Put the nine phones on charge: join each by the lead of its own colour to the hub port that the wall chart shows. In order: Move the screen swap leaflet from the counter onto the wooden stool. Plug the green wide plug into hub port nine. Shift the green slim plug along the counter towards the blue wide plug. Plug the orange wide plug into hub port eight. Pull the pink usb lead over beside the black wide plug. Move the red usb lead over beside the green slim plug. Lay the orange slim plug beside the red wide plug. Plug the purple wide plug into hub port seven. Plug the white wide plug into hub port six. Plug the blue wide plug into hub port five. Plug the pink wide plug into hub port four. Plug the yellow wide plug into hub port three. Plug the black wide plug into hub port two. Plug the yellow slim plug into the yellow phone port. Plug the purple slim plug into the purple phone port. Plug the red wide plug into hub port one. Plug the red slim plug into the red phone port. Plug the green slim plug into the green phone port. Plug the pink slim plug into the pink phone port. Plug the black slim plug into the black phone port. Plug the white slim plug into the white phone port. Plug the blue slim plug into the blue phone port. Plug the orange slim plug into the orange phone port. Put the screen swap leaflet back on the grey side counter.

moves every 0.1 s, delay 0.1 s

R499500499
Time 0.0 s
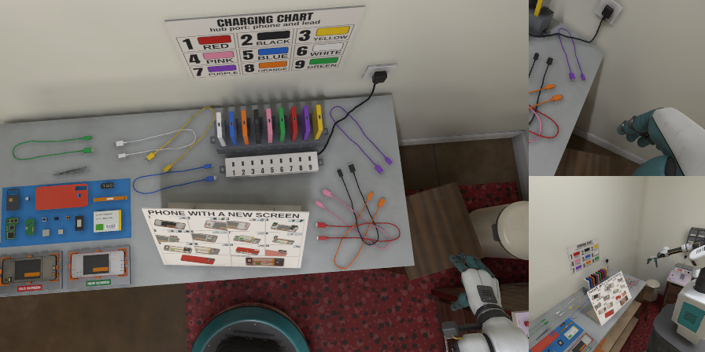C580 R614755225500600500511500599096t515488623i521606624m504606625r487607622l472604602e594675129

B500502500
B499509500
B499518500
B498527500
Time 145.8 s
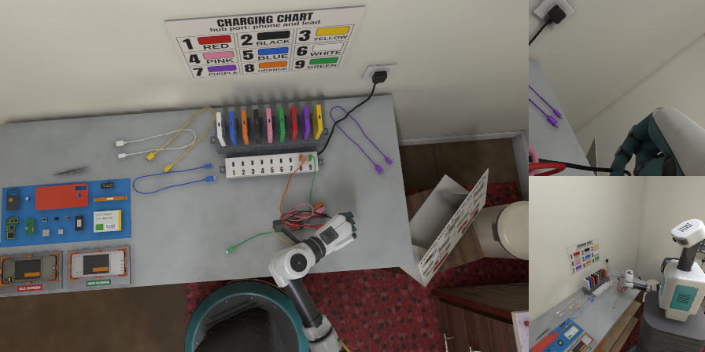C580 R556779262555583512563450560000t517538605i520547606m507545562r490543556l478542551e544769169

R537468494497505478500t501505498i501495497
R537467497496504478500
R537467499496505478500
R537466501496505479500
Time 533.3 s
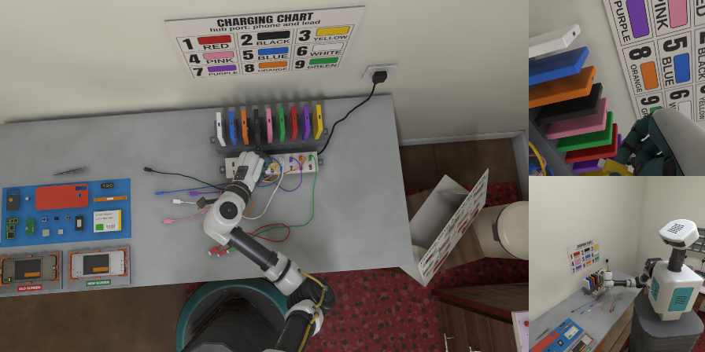C580 R500770304561575525495472596001t518535606i518558608m507545563r490543556l478542551e527761214

R529484492503502485500
R537480493504502481500
R541484505503502482500
R540491521502502486500
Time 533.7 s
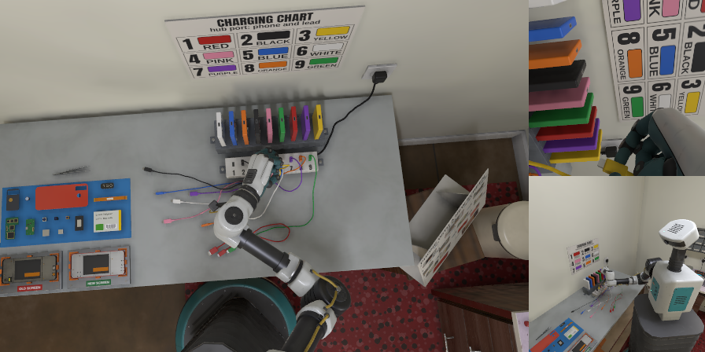C580 R511763302575561527491470595001t518535606i518558608m507545563r490543556l478542551e537755214

R537498535
R534503541
R533504543t501507497i502493496
R533505544t501508496i502492495
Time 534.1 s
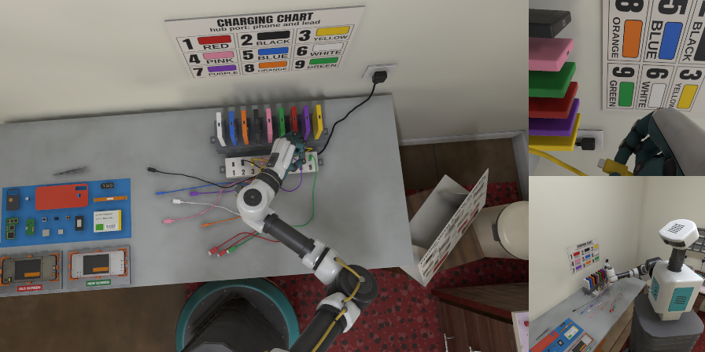C580 R528761314582551526489470595001t518535606i518558608m507545563r490543556l478542551e548740222

R530505542499499500500t500509496i502490495
R526507538497499499500t500510495i501489494
R515511530491500499500t501512495i502488494
R503516522485500499500t501512494i502488493
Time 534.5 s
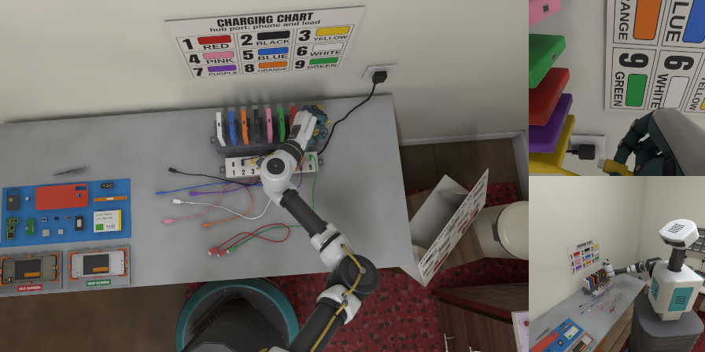C580 R542763332582551525489472595001t518535606i519557608m507545563r490543556l478542551e546736228

R496516515485499499500
R495512510488499499500t502513493i495490494
R497507505493499500500t503510496i493493496
Rt503505498i494495497
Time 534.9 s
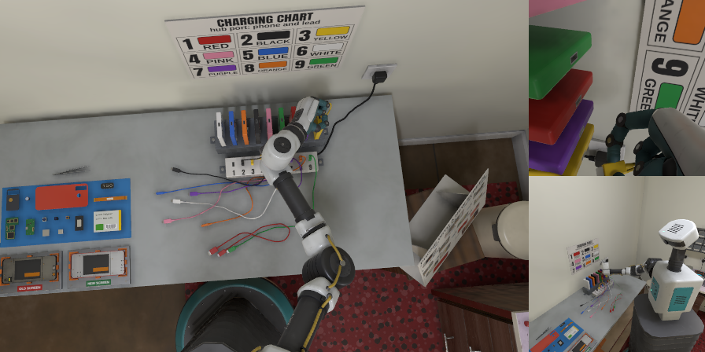C580 R543769339583554514489492599000t515537605i526555608m507545563r490543556l478542551e533743233

hold
Rt502505498
hold
hold
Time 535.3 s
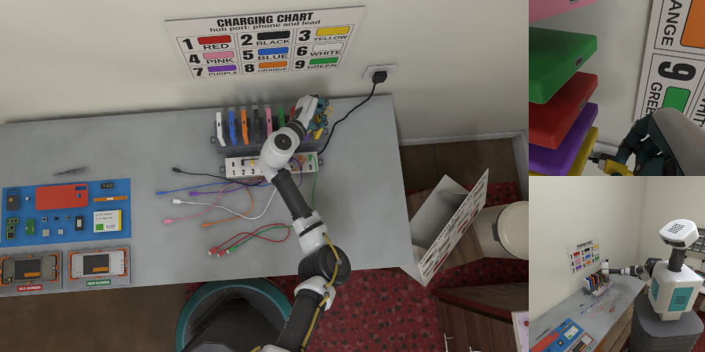C580 R543769339583554513488494599001t517536606i518558609m507545563r490543556l478542551e532743234

R498500499
R497499499
R496499498
hold
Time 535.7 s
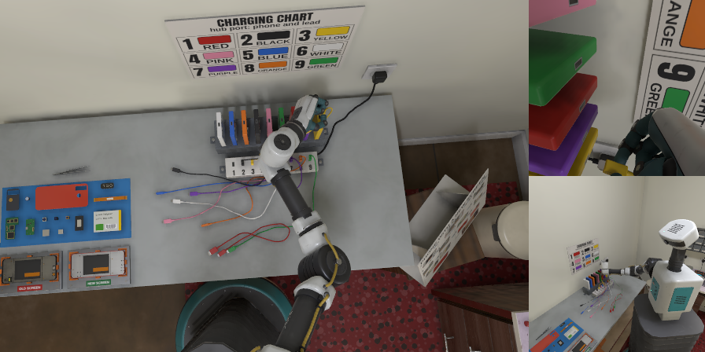C580 R542769339583554513488494599001t517535606i518557609m507545563r490543556l478542551e532743234

R499500499
hold
hold
R500502499503500496500
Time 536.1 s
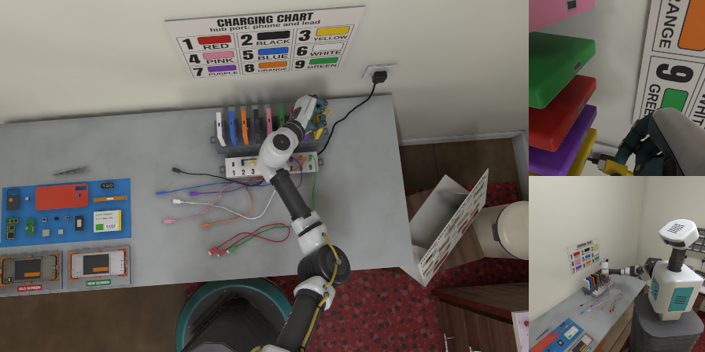C580 R542769339583554513488494599001t517535606i518557609m507545563r490543556l478542551e532743234

R500505499506501491500
R499508499506501491500
R498507500504500494500
R499505499
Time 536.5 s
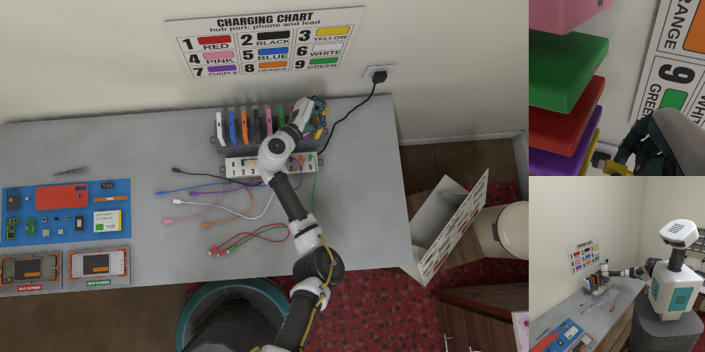C580 R542770339587546515488489599001t517535606i518557609m507545563r490543556l478542551e529746233

R500503499500500499500
hold
R499500499
hold
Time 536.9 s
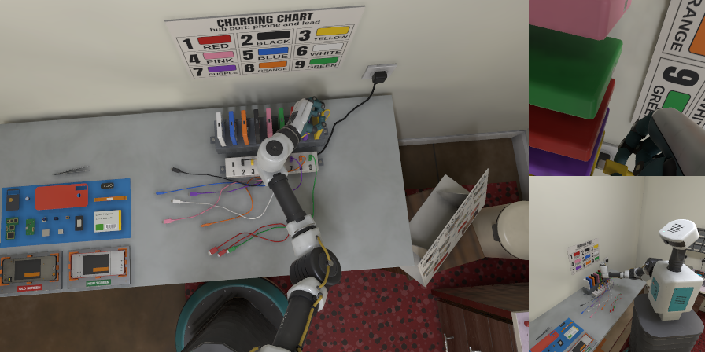C580 R542772339589544516488488599001t517535606i518557609m507545563r490543556l478542551e528748232

Rt502509496i502490495
R499500499t502510495i502489494
hold
R499501499
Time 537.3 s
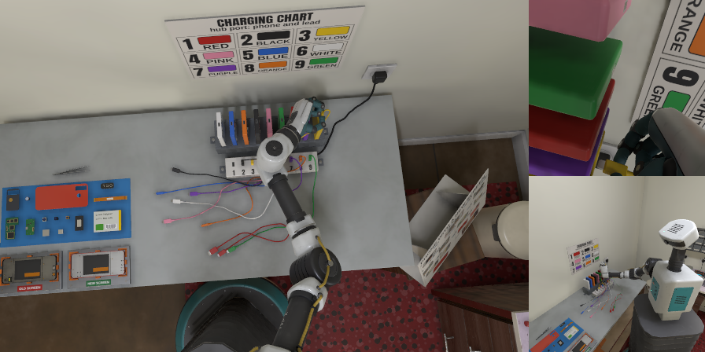C580 R542771339589544516488489599001t517535606i519557609m507545563r490543556l478542551e528748232

hold
R499502499
R499502499
R499503499
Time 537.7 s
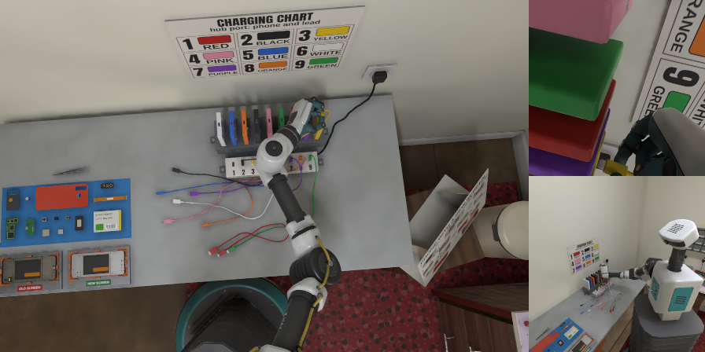C580 R542772339589544516488488599001t517535606i518557608m507545563r490543556l478542551e527748232

R500504499500500499500
R500505499500499497500
R499505498499498496500t502512494i503488492
R499506497499498496500t502514493i503486491
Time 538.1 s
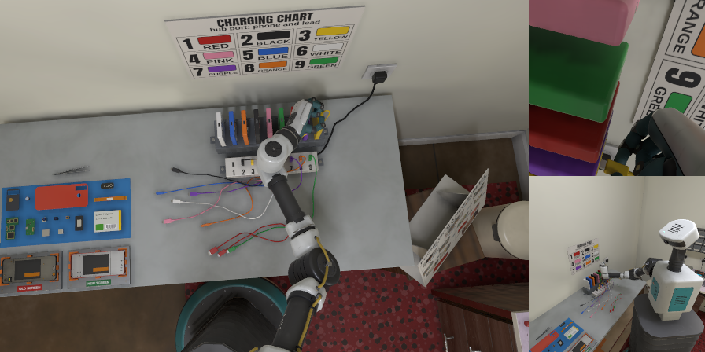C580 R542772339589542516487488599000t517536605i518557608m507545563r490543556l478542551e527748232

R500507498500498497500t503516492i504484490
R501507498500499498500t503518491i504482488
Rt504519489i504480486
R500505498499500499500t505520489i505479486
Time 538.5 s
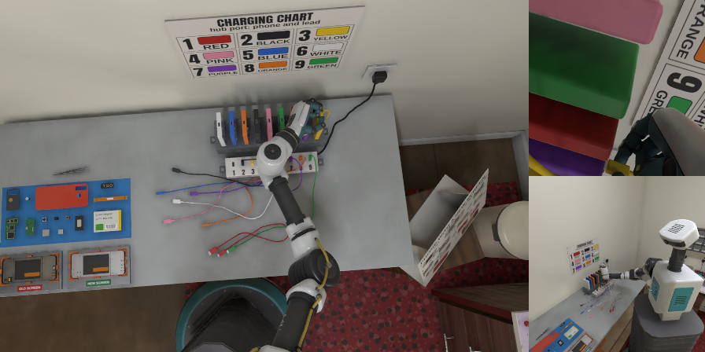C580 R542773339591538519484489598000t516537605i518557608m507545563r490543556l478542551e527749231

hold
R500505497
hold
hold
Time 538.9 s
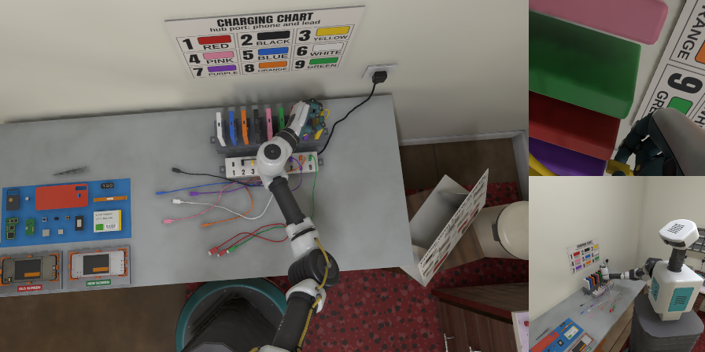C580 R542773339591537519484490598000t516538604i518558609m507545563r490543556l478542551e527749231

R500505498500497500500t505520488i505478484
R500506498500493500500i506477483
R501507497i505477483
R501507497499501500500
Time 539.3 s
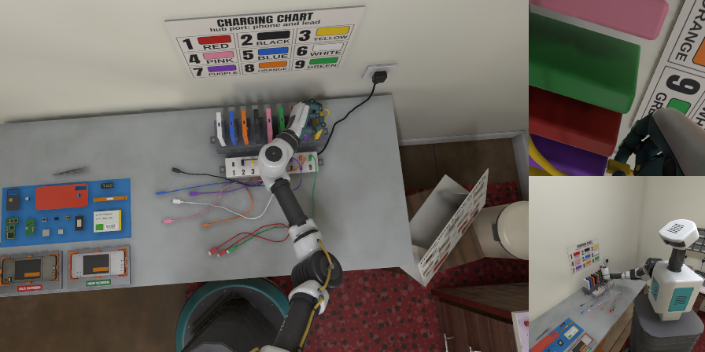C580 R542773339590537524478489597000t515538604i518558609m507545563r490543556l478542551e531748230

R500507498499507500500
R500508498499510500500
hold
R501509497499500499500
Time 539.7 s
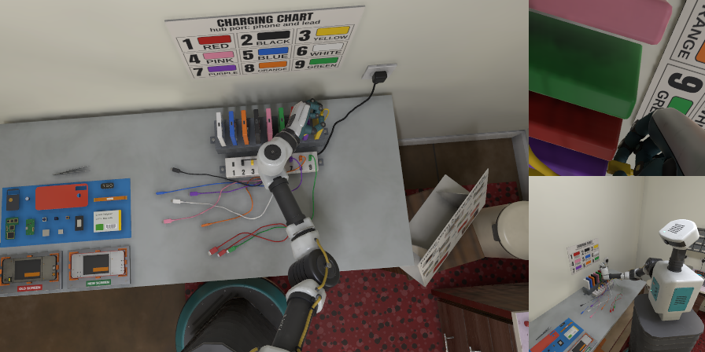C580 R542773339591538517486489598000t515538604i519558609m507545563r490543556l478542551e526749232

R501509496499496499500
R501509496499496500500
hold
hold
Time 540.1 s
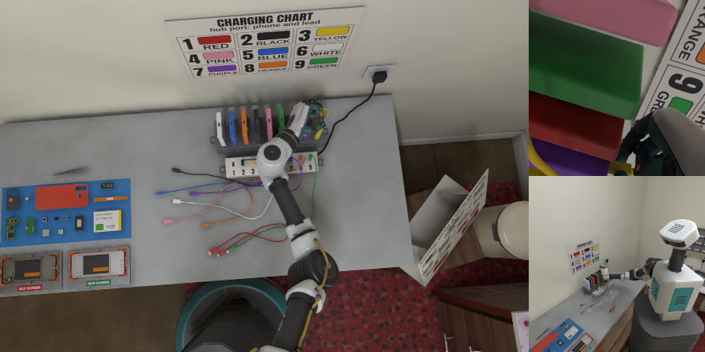C580 R542774339591537520483489598000t514539603i519558609m507545563r490543556l478542551e527749231

hold
R501509497498505500500
R501509497498509500500
R501509496499504499500
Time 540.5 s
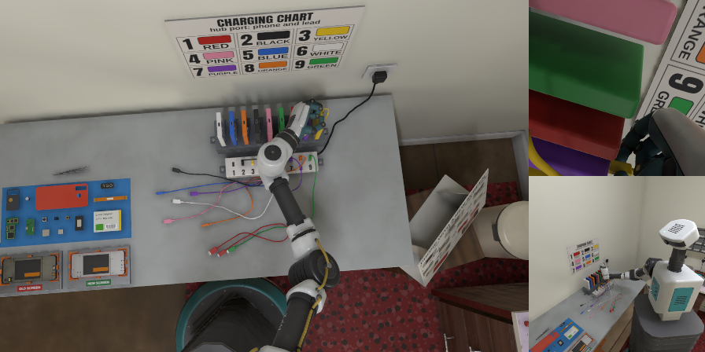C580 R542774339591538518485489598000t514539603i519558609m507545563r490543556l478542551e526749231

R501509495499495499500
R503510496499488500500
R503510497499487500500
R501509497499494500500
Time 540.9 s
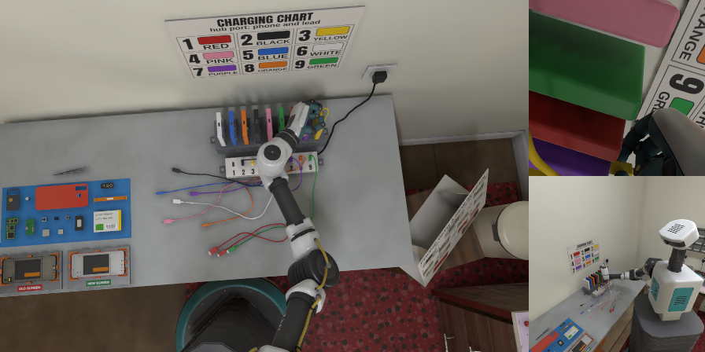C580 R542774339590538522481489598000t514539603i519558609m507545563r490543556l478542551e528749230

R501509498499503500500
R500509498498506500500
R500509496498505499500
hold
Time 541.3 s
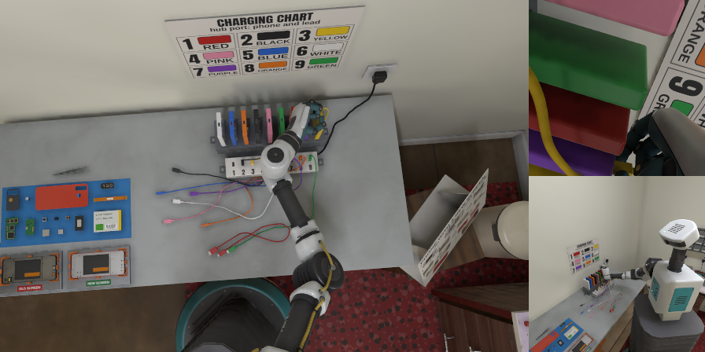C580 R542774339590538523480489597000t514539603i519558609m507545563r490543556l478542551e529749230

hold
R501509498499501500500
R501509499
R501509499
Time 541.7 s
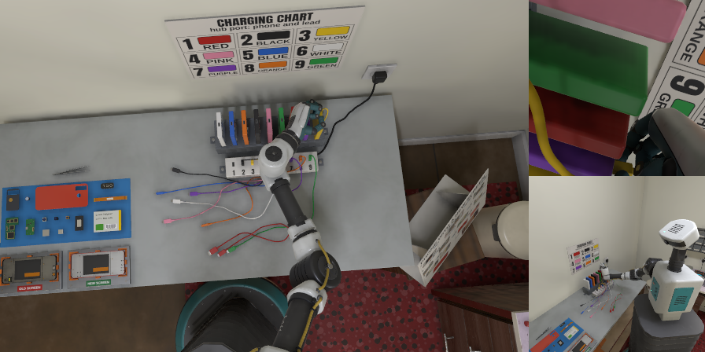C580 R542774339590538521482489598000t514539603i519558609m507545563r490543556l478542551e527749231

R501510499
hold
hold
R500505499
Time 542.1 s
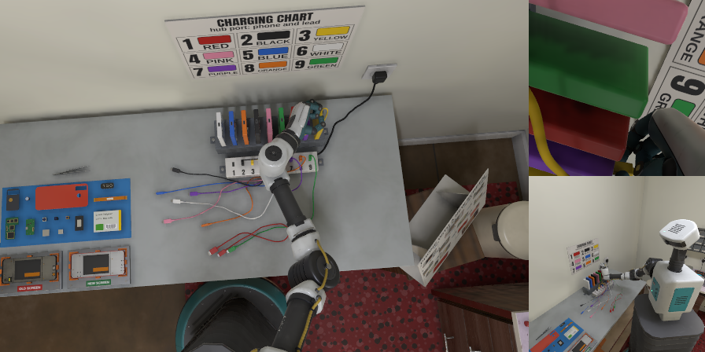C580 R542775339590537521482489598000t513539603i519558609m507545563r490543556l478542551e527749231

R499501499i505478483
R500501499t506513494i503483488m500499502r500499502l500499501
Rt504501500i501495495m500499506r500497506l501499503
Rt503493503i499505499m500497509r500498507l501498507
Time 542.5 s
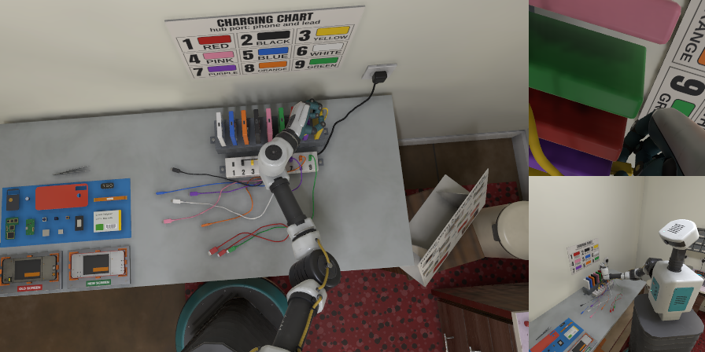C580 R542774340590538521482490598000t514538603i519558609m507544564r490543557l478541551e527749231

Rt503492503i499506499m500499508r500499505l500499505
R499502499t503493503i499506500m500500506l500499502
Rt502495502r500500502l500500502
Ri500501500r500500502
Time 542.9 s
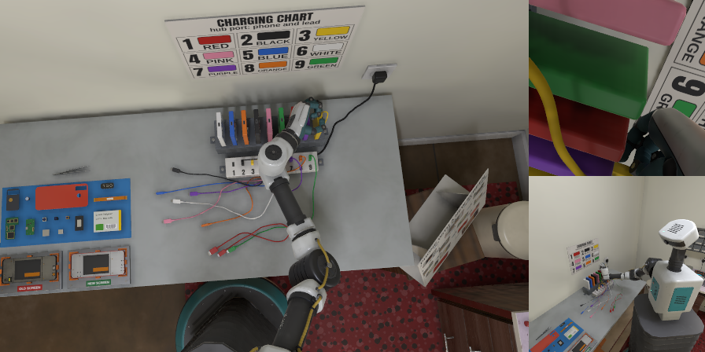C580 R542775340590538520482490598008t517530606i518564608m507543573r490541563l478540557e527749231

R499500499t502498501i500499500r500500502
R494497498r500500502l500500501
R489493496
R484488493t501500500
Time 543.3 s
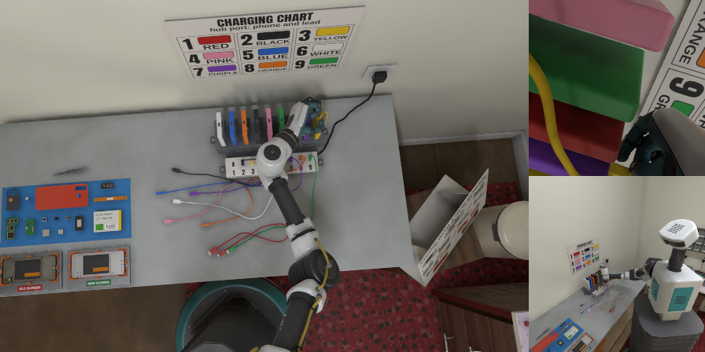C580 R540774339590538520482490598010t519528607i518564608m507543574r490541565l478540559e527749231

R482483491t499501499l501499501
R477479487500500503500t499504498i501497499m500500499r500500499l501500500
R472479484500500508500t499502499i500499500m500501500r500499500l501500500
R462487478500499517500t499504498i500496498m500500499r500500499
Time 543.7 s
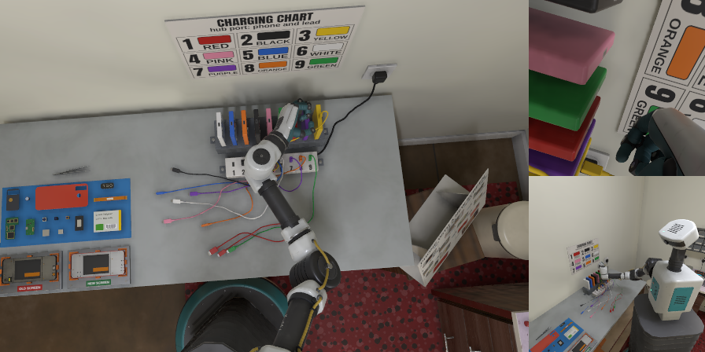C580 R532766335589541520482490598008t518530606i518562607m507543574r490541566l479539559e528750230

R453497471499499526500t499501500i499501500m499500501r500500501
R448509465498499531500
R445516463497499533500t500499501m500500501
R445522463496499534500
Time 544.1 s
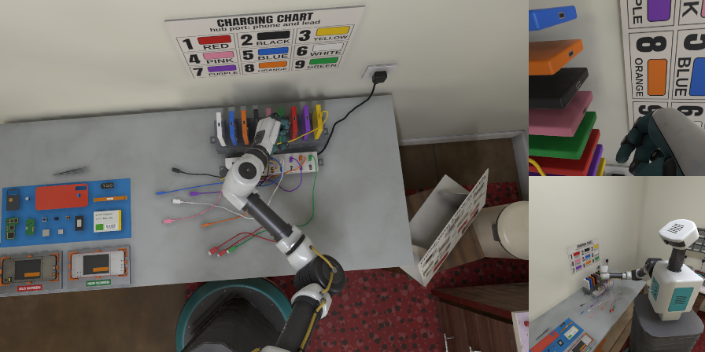C580 R511767323568570522485484598006t517532606i518563607m506543574r490540566l479539559e530750227

R446525464495499533500
R447527465494499533500
R447528466494498533500
R447530466493498534500
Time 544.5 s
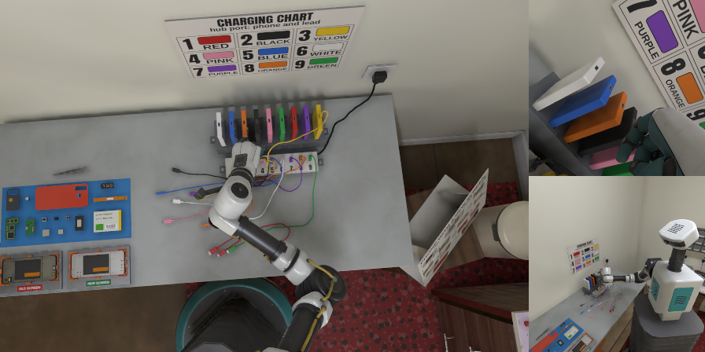C580 R487778308527595517490485598007t518531606i518563607m507543575r490540566l479539559e531754221

R448532467492499535500
R448535469491500535500
R451537472491500535500
R458539478493500530500
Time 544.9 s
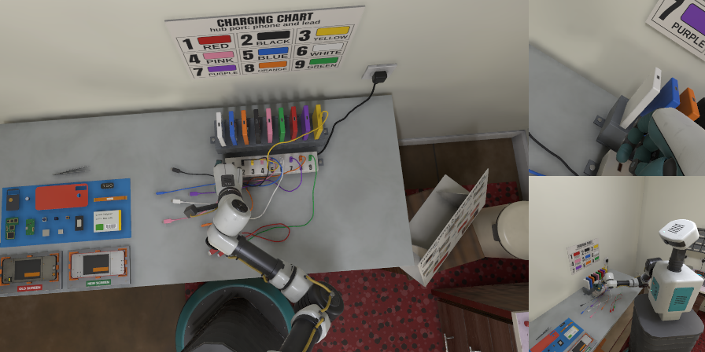C580 R463792295479598507495492600007t518531606i518563607m507543575r490540566l479539559e530761210

R468538486495500523500
R477533494497500513500
R485525498
R492514500
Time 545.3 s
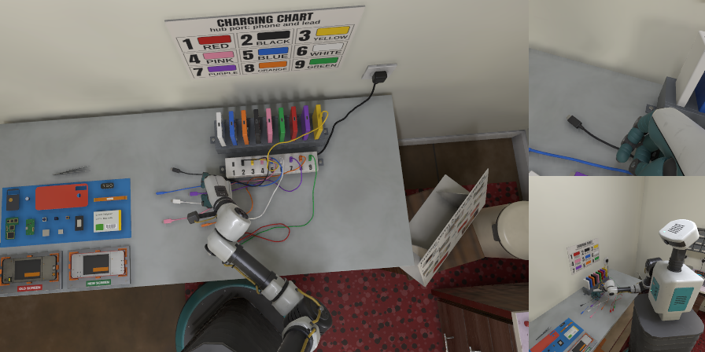C580 R450805290453588501496497600007t518531606i518563607m507543575r490540566l479539559e524767201

hold
hold
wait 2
R500501499
R501501500
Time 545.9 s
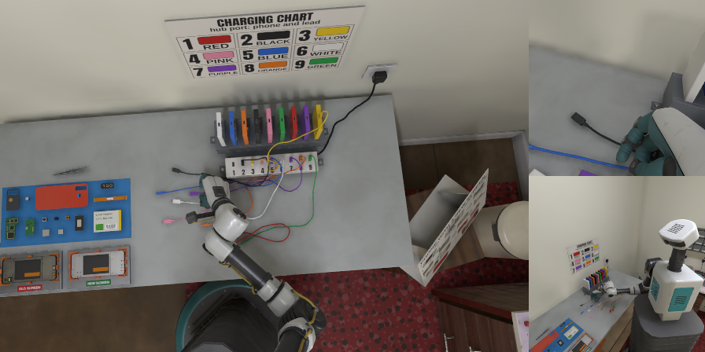C580 R449808290453588501496497600007t518531606i518563607m507543575r490540566l479539559e521769199

R500501500
hold
hold
hold
R493509497500499502500
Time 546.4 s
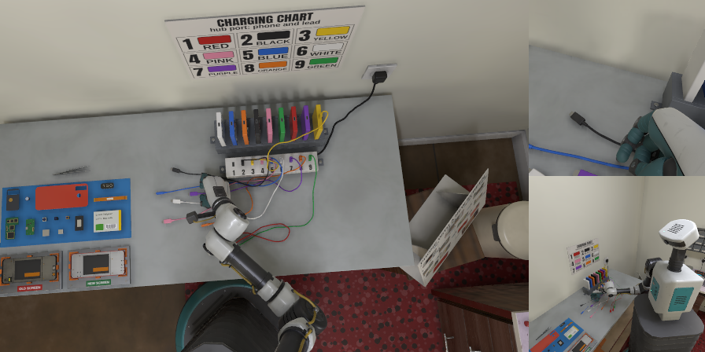C580 R449808290453588501496497600007t518531606i518563607m507543575r490540566l479539559e521768200

R487517495499498503500
R485519495499498503500
R487516496500498503500
R491513497
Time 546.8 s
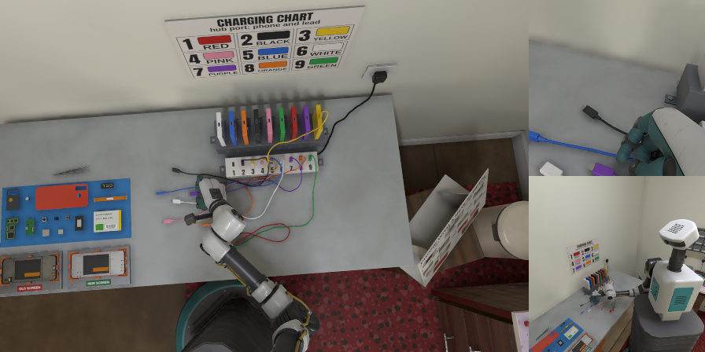C580 R445813288450587499494498600007t518531606i518563607m507543575r490540566l479539559e517770198

R494510498
R496507501
R498505503
R499505504
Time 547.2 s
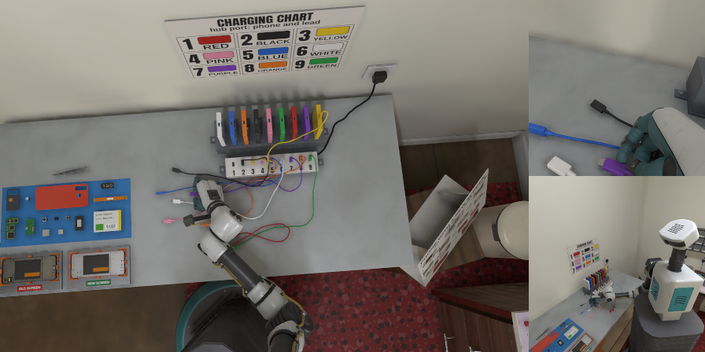C580 R442817288449586499493497600007t518531606i518563607m507543575r490540566l479539559e513771197

R500507503
R500508502i500500501
R500509500i500501502
Ri500500501
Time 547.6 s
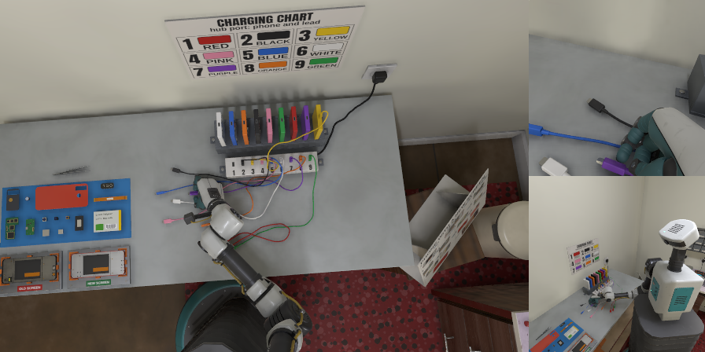C580 R442819290449586499493497600007t518531606i518563607m507543575r490540566l479539559e512771198

R499505500
Rt499504501i500495500
hold
Ri500495500
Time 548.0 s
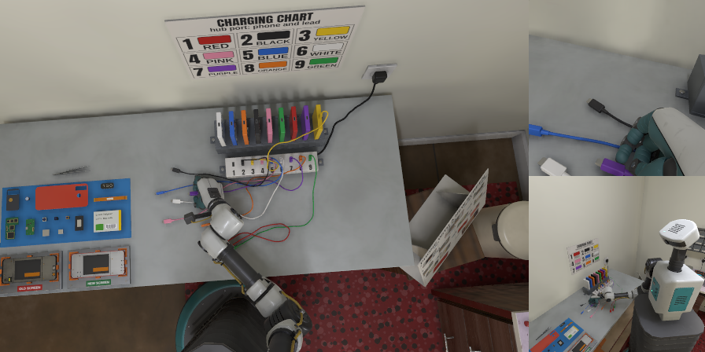C580 R442819290449586499493497600005t519532606i518561608m507543575r490540566l479539559e512771198

Rt499501501i500499500
Rt499503498i501495497m500500499r500500499
Rt500508496i502491495m500500497r500500497l500500497
Rt500512494i502488493
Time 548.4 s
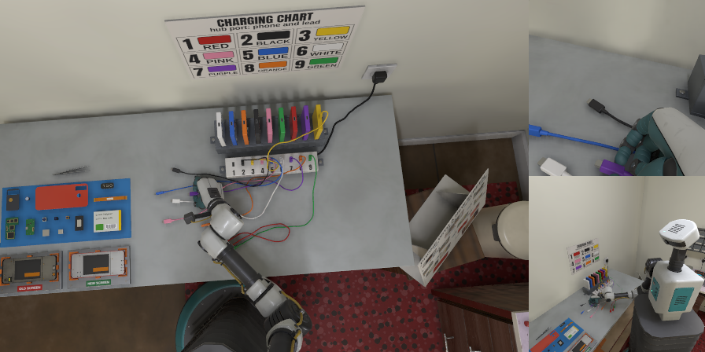C580 R442819290449586499493497600002t519534606i518559607m507543574r490540566l479539559e512771198

Rm500500497r500500497
Rm500500497r500500497l501500498
Ri502490495m500500497r500500497l501501498
Rm500500497r500500497l501501498
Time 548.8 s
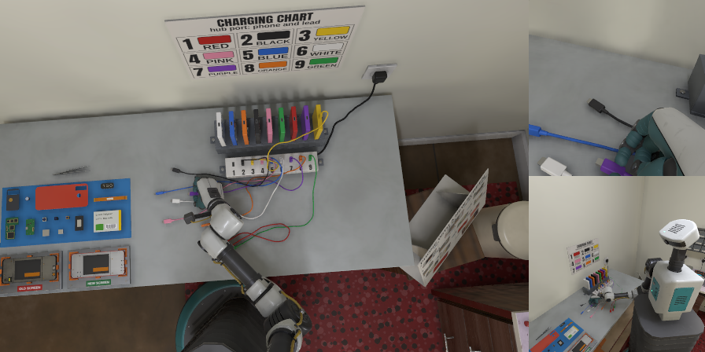C580 R442819290449586499493497600001t519534606i519557606m507543570r490540562l479540556e512771198

Rt500512494m500500497r500500497l500500498
hold
Ri502489495m500500497r500501497l500500498
hold
R499502499t500510495i502490496m500501497
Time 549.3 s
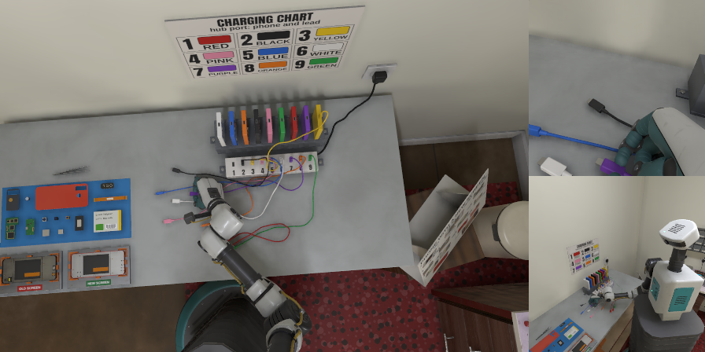C580 R442819290449586499493497600001t519535606i519557607m507543565r490541558l479540552e512771198

R499496499t500510496i502491496r499501499l500501499
R499493495500501500500t500509496
R499493488500503500500t500508496i501493497m500501499
R499497483500504500500t500505498i500496499r500501499l500501499
